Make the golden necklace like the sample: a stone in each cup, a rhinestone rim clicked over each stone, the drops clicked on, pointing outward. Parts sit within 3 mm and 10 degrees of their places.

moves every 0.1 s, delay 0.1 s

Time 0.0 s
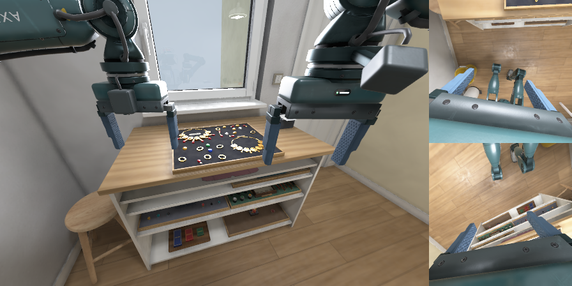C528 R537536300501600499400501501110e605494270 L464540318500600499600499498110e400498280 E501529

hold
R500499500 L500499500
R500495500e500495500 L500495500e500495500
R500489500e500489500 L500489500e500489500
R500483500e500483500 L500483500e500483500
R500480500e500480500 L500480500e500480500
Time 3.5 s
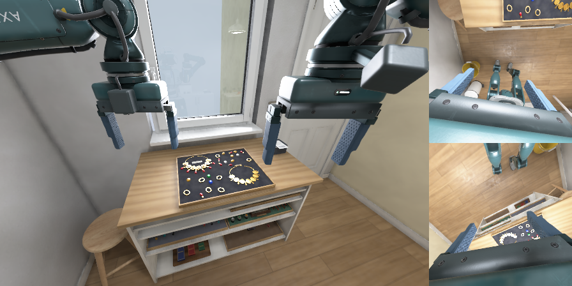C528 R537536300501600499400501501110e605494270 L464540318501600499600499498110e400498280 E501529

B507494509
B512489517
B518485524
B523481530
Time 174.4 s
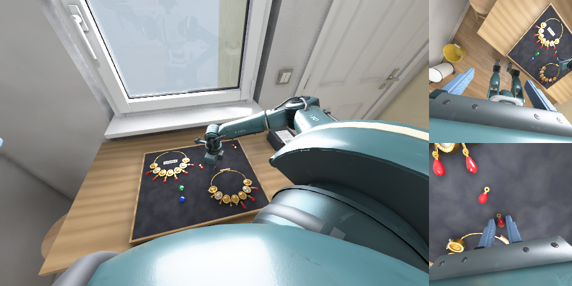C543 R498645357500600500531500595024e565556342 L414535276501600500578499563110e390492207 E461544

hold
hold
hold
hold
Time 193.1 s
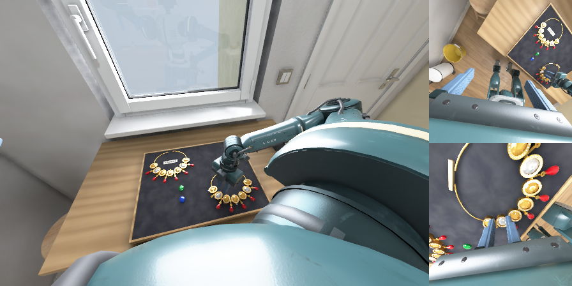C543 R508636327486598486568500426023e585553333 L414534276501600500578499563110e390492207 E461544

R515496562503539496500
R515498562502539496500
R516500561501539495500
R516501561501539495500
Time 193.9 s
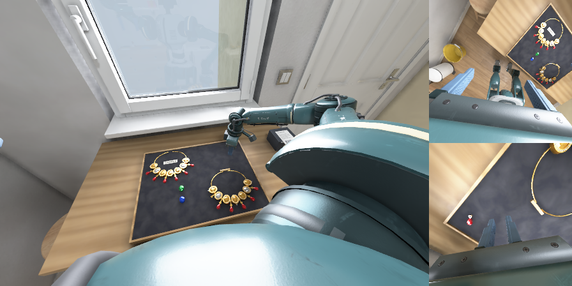C543 R521636377495600501463499407023e582552335 L414535276501600500578499563110e390492207 E461544

R505501517501510498500e493510502
R502501516501509498500e494519498
R503502515500510499500e494530494
R504502515499510499500e492533492
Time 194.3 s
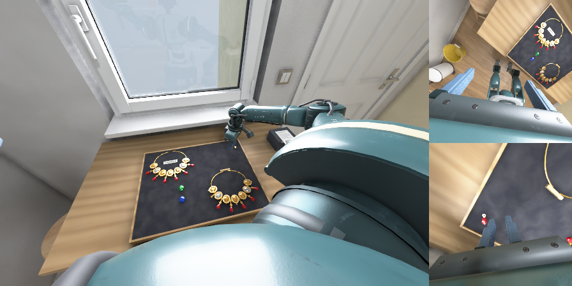C543 R522637385497600502449500414023e578557336 L414535276501600500578499563110e390492207 E461544

R506503516499511499500e489531493
R506502520500513499500e483529496
R507503522499515498500e478525497
R505502516499511499500e481517499
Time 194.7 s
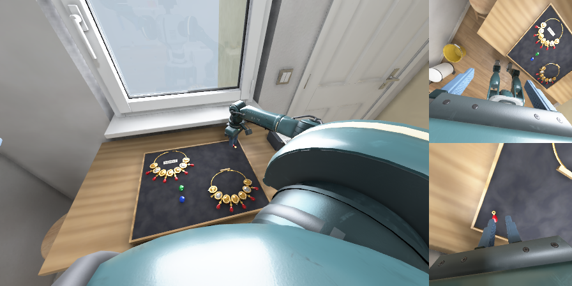C543 R525638392499600500434499425023e573570334 L414534276501600500578499563110e390492207 E461544

R502501508500505499500e490509499
hold
hold
hold
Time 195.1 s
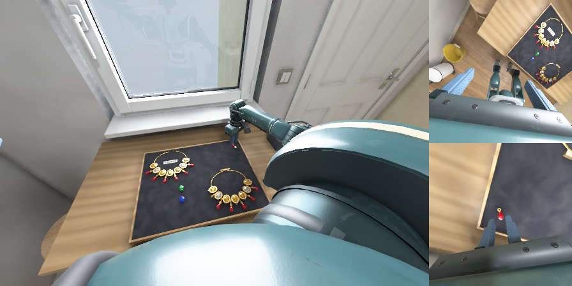C543 R526638395500600500429500430023e568575333 L414534276501600500578499563110e390492207 E461544

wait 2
R500507499500501500500
R501515498
R502516497500501500500
R502511498
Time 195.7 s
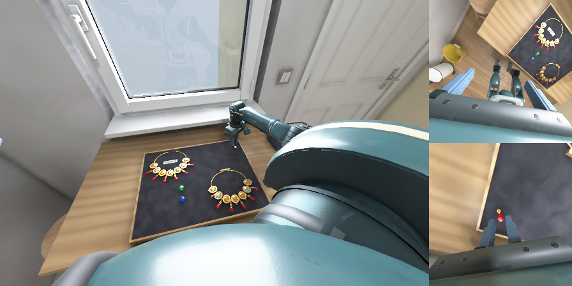C543 R526641395500600500428500430023e567576333 L414534276501600500578499563110e390492207 E461544

R501507499
R499505500
R499504500
R500503500
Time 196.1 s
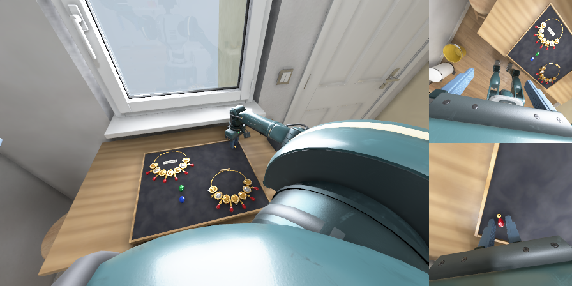C543 R527645395500600500428500431023e567577332 L414534276501600500578499563110e390492207 E461544

hold
hold
R500502500
hold
R500503500
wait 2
R501500500
R501498500
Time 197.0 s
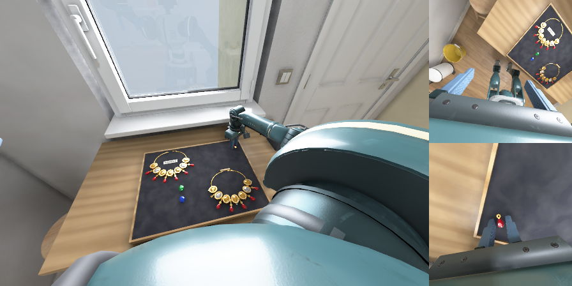C543 R526645395500600500428500431023e567577333 L414534276501600500578499563110e390492207 E461544

hold
hold
hold
hold
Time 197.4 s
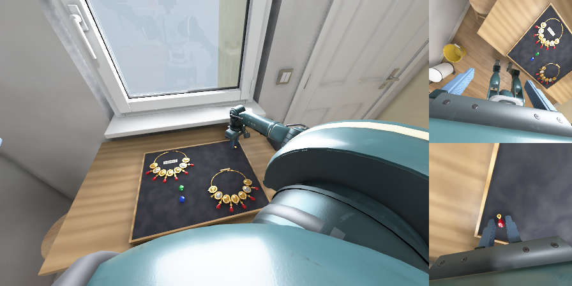C543 R527645395500600500428500431023e567577332 L414534276501600500578499563110e390492207 E461544

R499500500500500500477
hold
hold
hold
hold
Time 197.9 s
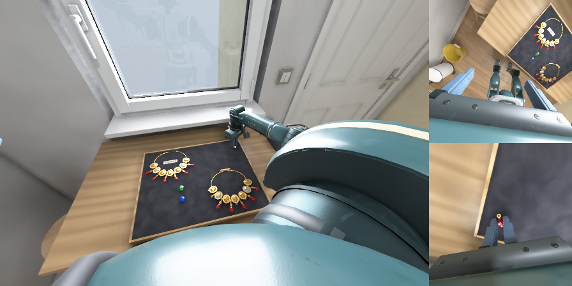C543 R527645395500600500428500431013e567577332 L414534276501600500578499563110e390492207 E461544

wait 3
R500493500
R500486499500499500500
R496484491500495500500e509498497
R491487479500489500500
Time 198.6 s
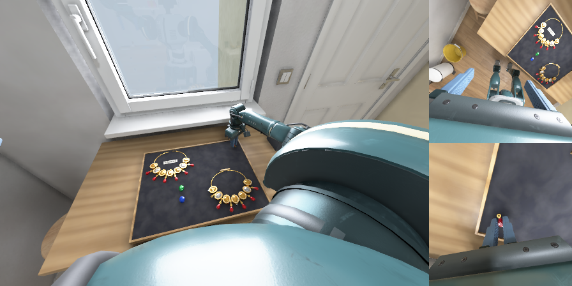C543 R526642394500600500428500430012e568576333 L414534276501600500578499563110e390492207 E461544

R484489462500478500500
R477490447499469500500
R473493438499465500500
R472495435499464500500
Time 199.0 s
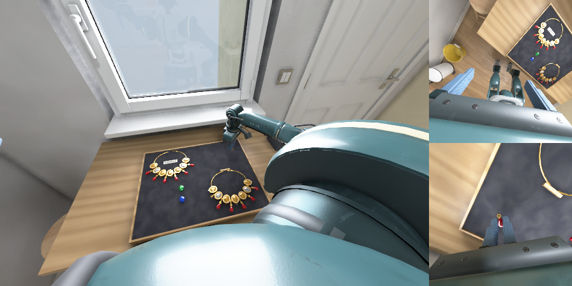C543 R520637380500600500451500413012e576575329 L414534276501600500578499563110e390492207 E461544

R472498435499463500500
R472500435499463500500
R472503435499463500500
R472505435499464500500
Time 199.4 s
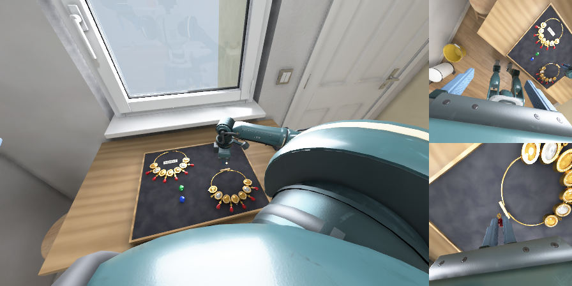C543 R509635353500600500502500400012e579575327 L414534276501600500578499563110e390492207 E461544

R473506438499465500500
R474507442500467500500
R480506453500473500500
R486505467500481500500
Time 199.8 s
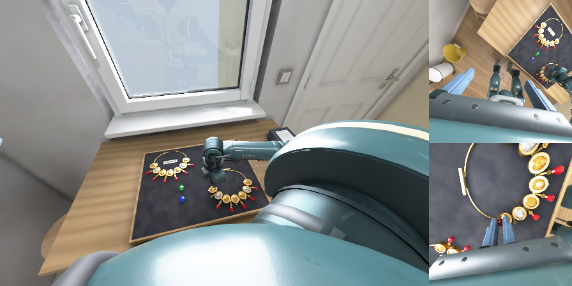C543 R498637327500600500551500414012e573583325 L414534276501600500578500563110e390492207 E461544

R492503482499489500500
R496501493
R499500499
hold
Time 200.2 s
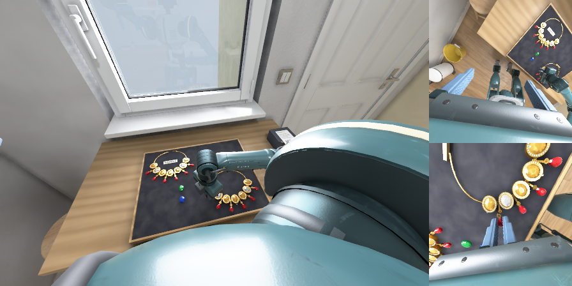C543 R494639317500600500566500425012e569586325 L414534276501600500578499563110e390492207 E461544

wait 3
R501504500
R501508499
R501509499
R501508499501499500500
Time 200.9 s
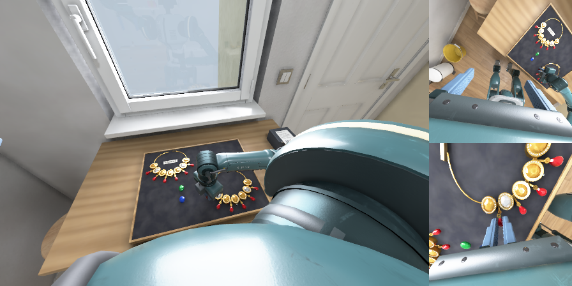C543 R494640317500600499566500425012e569587324 L414534276501600500578499563110e390492207 E461544

R501506500
R500504500
R499503500
R500504500
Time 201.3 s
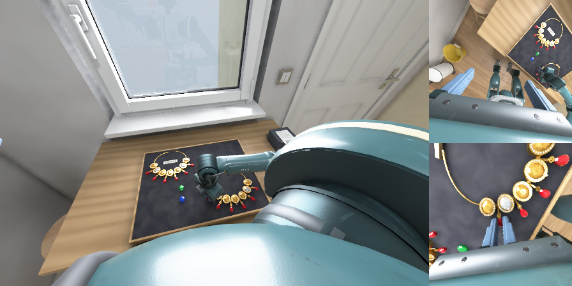C543 R494643317500600500567500425012e569587323 L414534276501600500578499563110e390492207 E461544

hold
hold
hold
R500500500500500500510
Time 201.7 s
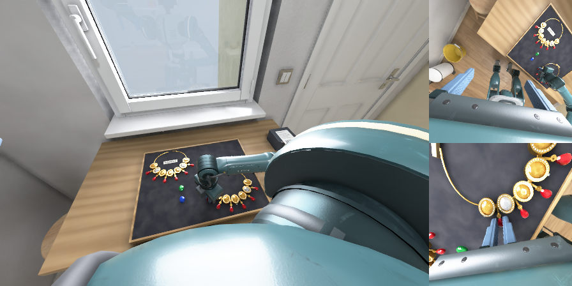C543 R494644317500600500566500425012e569588323 L414534276501600500578499563110e390492207 E461544

R500500500500500500508
hold
hold
R500498500498500501500
R500494500496500503500
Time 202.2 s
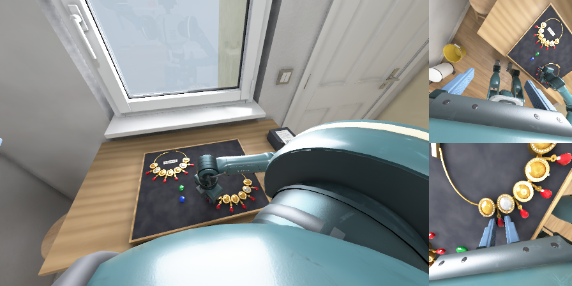C543 R494644317500600500567500425020e569588323 L414534276501600500578499563110e390492207 E461544

R500492500494500507500
R501493499491500510500
R501496499491500511500
R501498500492500509500
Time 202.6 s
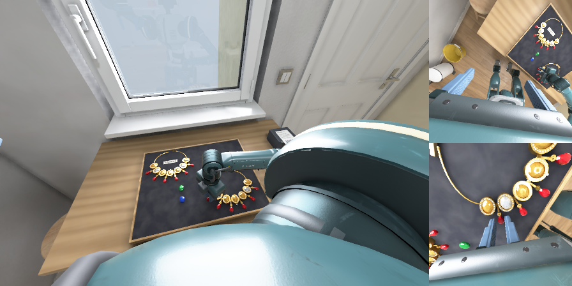C543 R494641317491599492566500425020e574584323 L414534276501600500578499563110e390492207 E461544

R500499500495500506500
hold
hold
R500500500500500500480
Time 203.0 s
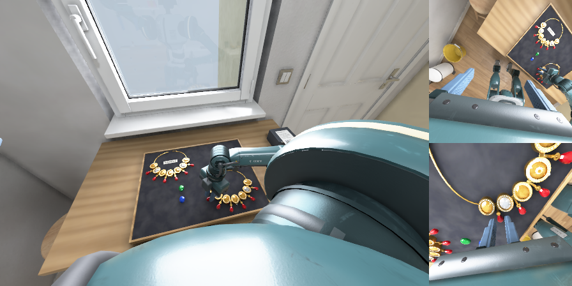C543 R494641317482597484566500425020e579581323 L414534276501600500578499563110e390492207 E461544

hold
hold
hold
R501501500
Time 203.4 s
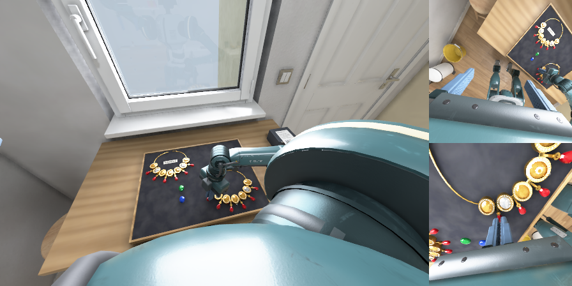C543 R494641317482597484566500425000e579581323 L414534276501600500578499563110e390492207 E461544

R501502500
R500504500
R500507500
R500510500
